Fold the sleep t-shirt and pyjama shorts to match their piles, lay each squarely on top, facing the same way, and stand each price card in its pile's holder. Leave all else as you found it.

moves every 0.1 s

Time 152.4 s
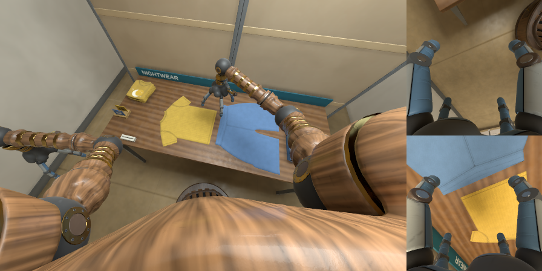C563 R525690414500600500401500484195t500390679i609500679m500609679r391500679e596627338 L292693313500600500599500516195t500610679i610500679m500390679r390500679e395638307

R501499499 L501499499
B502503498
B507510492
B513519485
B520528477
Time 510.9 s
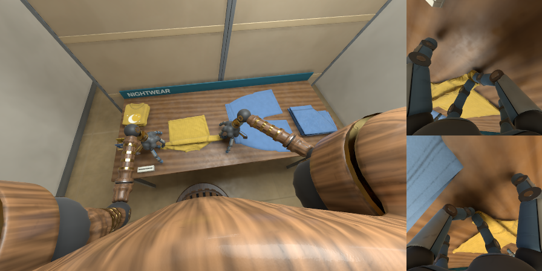C563 R538735366469595495406469485000t500488676i615500677m500505673r384500677e626641294 L420735348531595505406531485000t500508675i615500677m500489676r385500677e406669240

hold
hold
hold
B496500500
B485500499
B471500499
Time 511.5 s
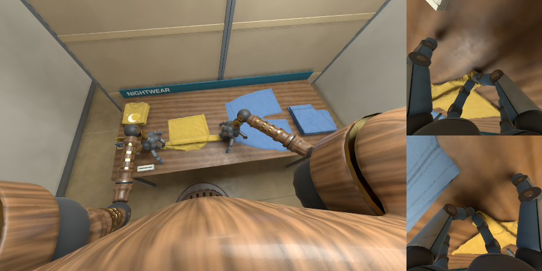C563 R539735365469595494406469485000t500488676i615500677m500505673r384500677e626640293 L420735346531595504406531485000t500508675i615500677m500489676r385500677e406668239

R501497495 B464500499
B467500499
B480500499
hold
hold
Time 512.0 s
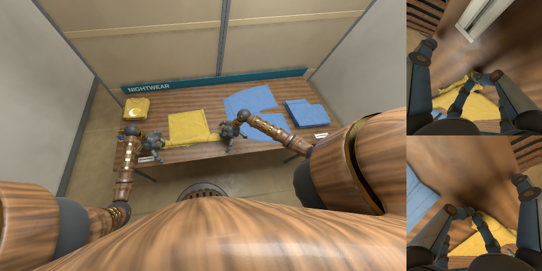C562 R538734368469595496406469485000t500488676i615500677m500505673r384500677e625641297 L419734350531595506406531485000t500508675i615500677m500489676r385500677e405669243

hold
hold
hold
hold
hold
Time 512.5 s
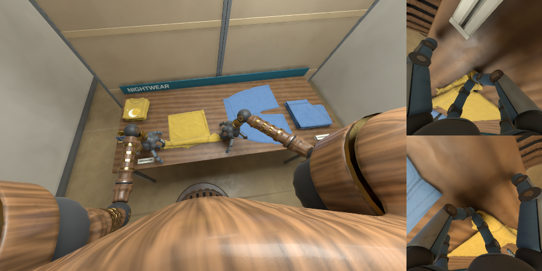C563 R538734366469595495406469485000t500488676i615500677m500505673r384500677e626641294 L420734348531595505406531485000t500508675i615500677m500489676r385500677e405669240

hold
hold
hold
hold
R500498498
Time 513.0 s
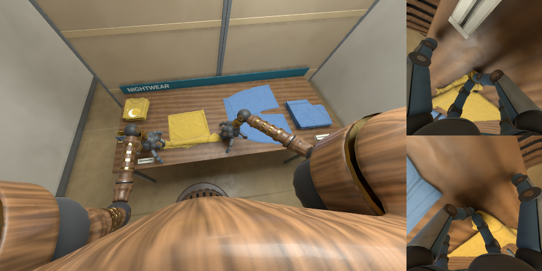C563 R538735366469595495406469485000t500488676i615500677m500505673r384500677e626641293 L420735348531595505406531485000t500508675i615500677m500489676r385500677e406669240

R500497500 L499497500
R499496503 L499496502
R499496505 L499496504
R499496505 L499496505
R498495506 L499495506
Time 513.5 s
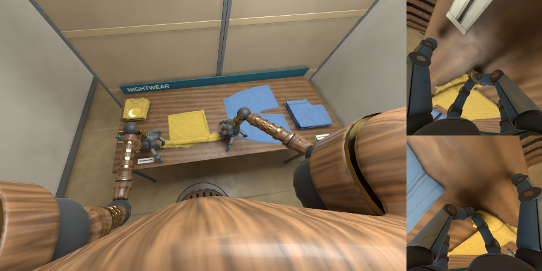C563 R538733369469595495406469485000t500488676i615500677m500505673r384500677e626640295 L419733350531595505406531485000t500508675i615500677m500489676r385500677e405668242

R498493508 L498494507
R498493510 L498494509500499500500
R497495512 L497495511
R497496514 L497496513
R497497516 L497497515
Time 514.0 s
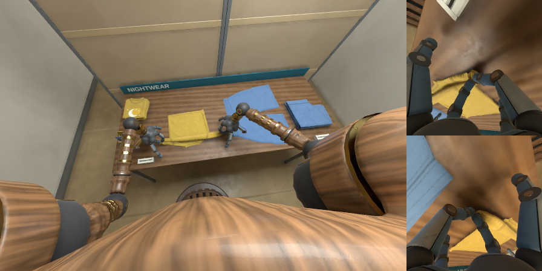C563 R537730376469595495406469485000t500488676i615500677m500505673r384500677e624639301 L418730357531595504406531485000t500508675i615500677m500489676r385500677e401667248

R497497517 L497497517
R497497518 L496497518
R497498519 L496498518
R497499518 L496499518
R497500517 L497500517
